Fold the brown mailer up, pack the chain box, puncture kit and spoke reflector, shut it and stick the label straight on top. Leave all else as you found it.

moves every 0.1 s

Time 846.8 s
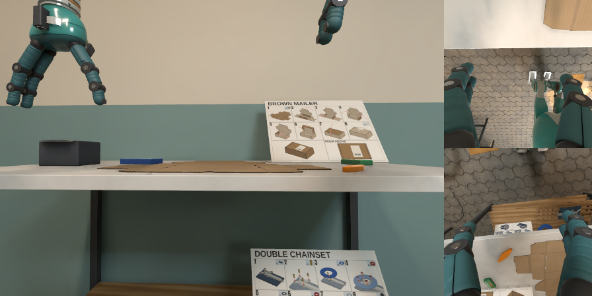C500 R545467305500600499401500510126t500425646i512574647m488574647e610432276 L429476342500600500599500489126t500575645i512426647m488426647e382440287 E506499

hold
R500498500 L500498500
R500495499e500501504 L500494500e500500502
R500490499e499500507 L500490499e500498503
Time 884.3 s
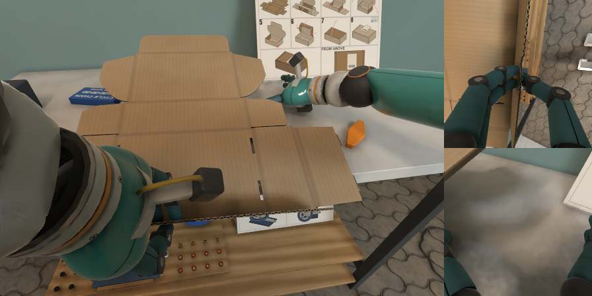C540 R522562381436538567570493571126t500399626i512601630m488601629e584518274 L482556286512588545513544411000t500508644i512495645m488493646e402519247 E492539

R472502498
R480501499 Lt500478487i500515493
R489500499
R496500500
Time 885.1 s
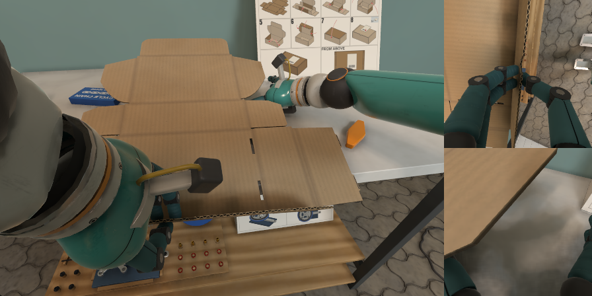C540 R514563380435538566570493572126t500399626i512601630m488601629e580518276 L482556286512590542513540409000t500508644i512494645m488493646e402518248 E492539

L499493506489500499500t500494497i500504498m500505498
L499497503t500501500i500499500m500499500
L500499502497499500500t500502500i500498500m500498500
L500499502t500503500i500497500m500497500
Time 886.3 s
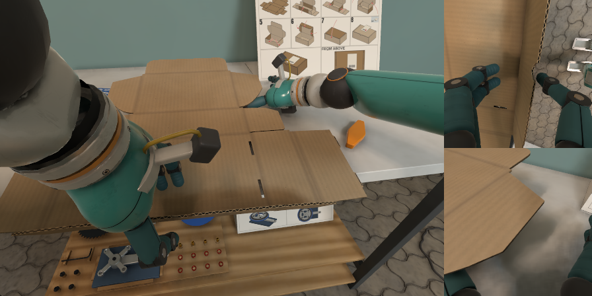C540 R514563380435538567570493571126t500397625i512601630m488601629e580518275 L483555290515592536515534407056t500537645i512464647m488464647e403517250 E492539

L502504504503500500500
L502504505503500499500t500503500i500497500m500497500
L502508509506499499500
Rt500501500 L503513513509498499500t500503500i500497500m500496500e501504496
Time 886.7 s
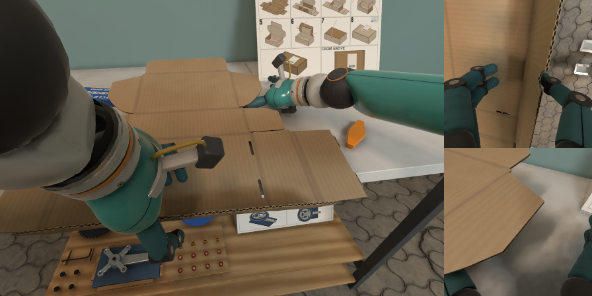C540 R514563380435538567570493571126t500397625i512601630m488601629e580518275 L484558293516589543517540410061t500540646i512461647m488462647e403518249 E492539

L504518516510497499500t500502500
L503520516509497500500
L502519510501498499500
L501515504494499498500
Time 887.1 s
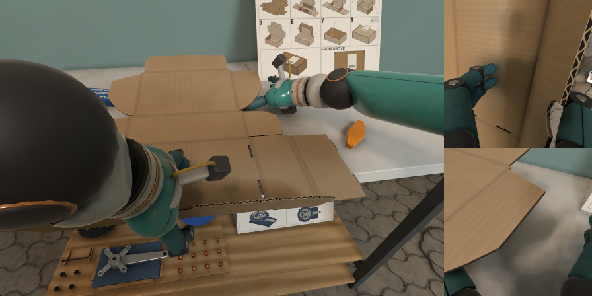C540 R514563380436537567570493571126t500399626i512601630m488601629e580519276 L485565299515585550521547414065t500541645i512460647m488458646e405521247 E492539

Rt500499499 L500511502493500499500m500501500
L499510502
Rt500498499 Lm500504502
L499509501
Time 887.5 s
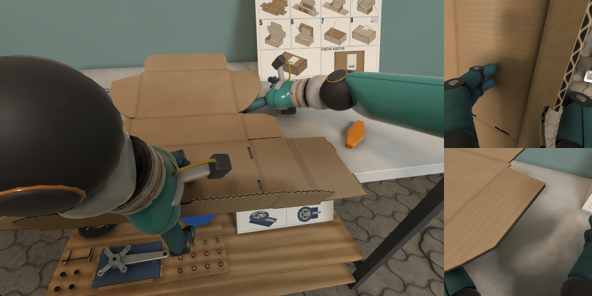C540 R514563380436537567570493571126t500399626i512601630m488601629e579519275 L485565299515586548521545413066t500541646i512460647m488457644e406521247 E492539

L499509501496500499500m500504503
L499511501
R500498501 L499513501m500506504
R502489498500501500500
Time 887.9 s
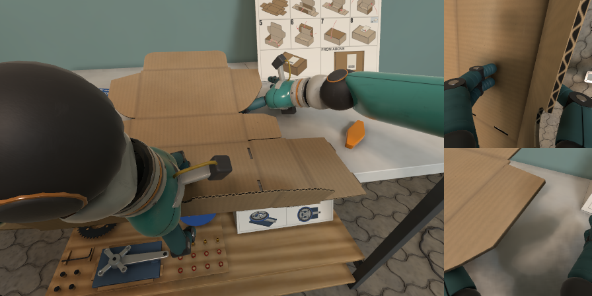C540 R514563380436537567570492571126t500397625i512601630m488601629e580519275 L486565299514586549521546414066t500541646i512460647m488456645e406522247 E492539

R504481494 Lm500507504
R504480492e532474507 Lm500509503
R502482492e528469511 Lm500511503
R502484492498500500500t500500499e523474507 Lm500513502
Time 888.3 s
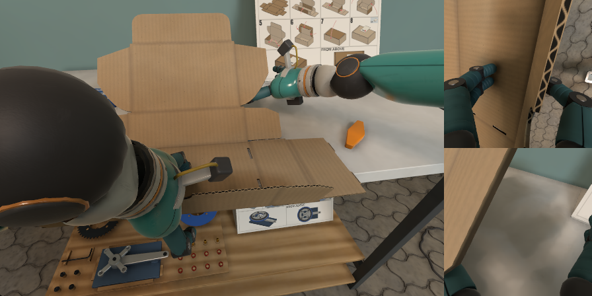C540 R516555377436536568570491571126t500398626i512601630m488601629e591510278 L486566299514586549521546414067t500541646i512460647m488454647e406522247 E492539

R501486489e518492497 Lm500513502
R501480485e516509485 Lm500514502
R503479480e516517477 Lm500515501
R504480475e516517475 Lm500516501
